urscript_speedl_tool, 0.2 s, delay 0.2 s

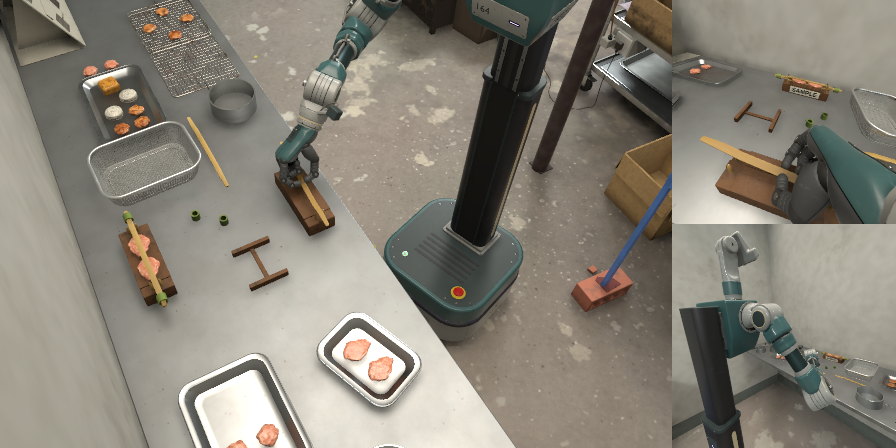R -84 1066 922, 20 89 -41, -90 0 -44, 2, tips 18 33 107, 19 56 108, 6 44 65, -10 41 59, -21 41 53. Base. Camera 1134, 0 80 61, 100 1 0

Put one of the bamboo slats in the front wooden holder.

speedl(in_tool([-0.006, 0.001, 0.018, 0.09, 0.04, -0.12]), a=5)
rq_move(255)
set_thumb([0.000, 0.000, 0.000])
set_index([0.000, 0.000, 0.000])
set_middle([0.000, 0.000, 0.000])
set_ring([0.000, 0.000, 0.000])
set_little([0.000, 0.000, 0.000])
set_base([0.000, 0.000, 0.00])
